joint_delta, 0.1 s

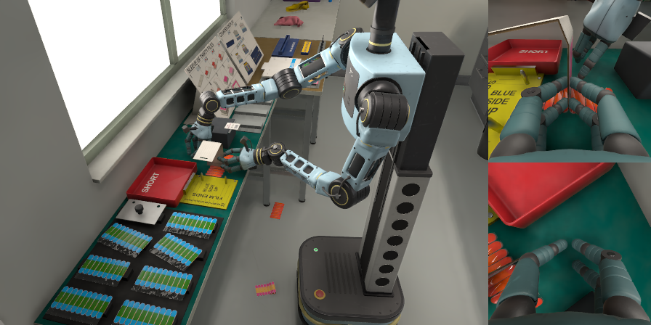R joints 52 6 -40 48 35 -69 66, 655 -97 823, 32 17 -93, 71 -69 12, 5, tips 18 -11 131, 19 11 131, -19 11 131, -19 -74 127. L joints 6 2 -48 86 -59 -40 161, 535 -32 834, 95 -16 -28, -16 -99 0, 0, tips 18 5 130, 19 -6 130, -19 -7 130, -19 4 130. Torso joints 712. Base. Camera 335 1083 1675, 9 -79 -60, -100 -8 -3

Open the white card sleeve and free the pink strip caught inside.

R498497497496499503498499i500500500m500500500r500486491 L515490504476495508510500t500470478i500539465m500541464r500460464 B500500500
